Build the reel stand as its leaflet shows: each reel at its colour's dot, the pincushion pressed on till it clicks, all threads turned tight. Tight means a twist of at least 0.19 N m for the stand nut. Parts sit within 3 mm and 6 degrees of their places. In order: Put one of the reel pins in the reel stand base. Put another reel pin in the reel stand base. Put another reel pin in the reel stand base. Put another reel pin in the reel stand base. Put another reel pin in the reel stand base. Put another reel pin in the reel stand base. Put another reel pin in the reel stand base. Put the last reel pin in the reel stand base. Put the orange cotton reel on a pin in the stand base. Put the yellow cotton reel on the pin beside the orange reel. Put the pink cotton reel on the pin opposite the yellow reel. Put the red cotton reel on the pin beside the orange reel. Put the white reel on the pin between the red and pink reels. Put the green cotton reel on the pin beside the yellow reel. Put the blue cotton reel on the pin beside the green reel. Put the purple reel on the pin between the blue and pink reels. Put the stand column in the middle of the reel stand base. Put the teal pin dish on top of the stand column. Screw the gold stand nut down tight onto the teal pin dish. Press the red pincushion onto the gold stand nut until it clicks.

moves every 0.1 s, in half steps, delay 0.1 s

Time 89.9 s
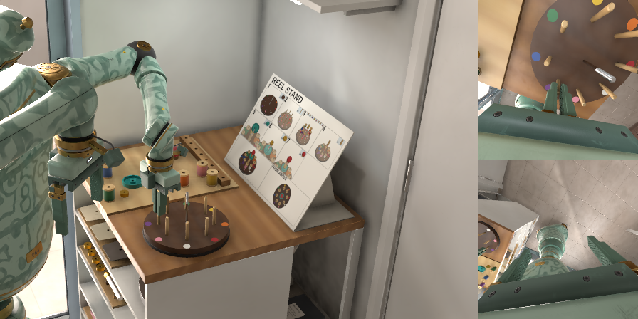C528 R438684530500600501466501406110e390642477 L461758651499600499564500423006e443680718

L498498500
hold
hold
hold
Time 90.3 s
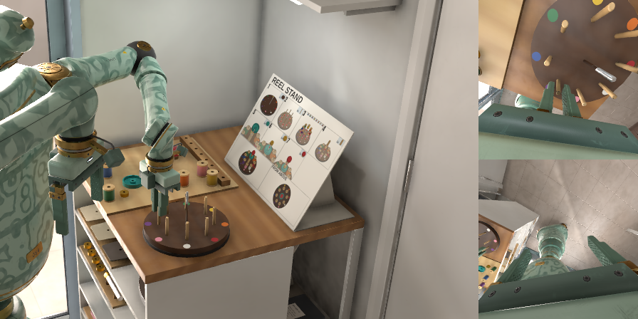C528 R438684530500600501466501406110e390642478 L461758651499600499564500423016e443680718

hold
L500500500
L500498500
L500486500
L500466500
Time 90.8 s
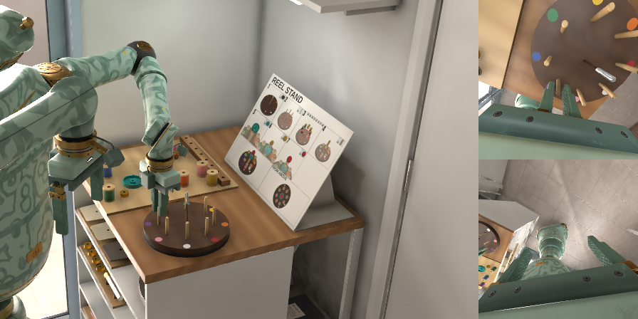C528 R438684530500600500466501406110e390642478 L461758651498600499564500423016e443680718

L499444506
L500426514500500500531
L505436536500502502500
L513460557500508502500
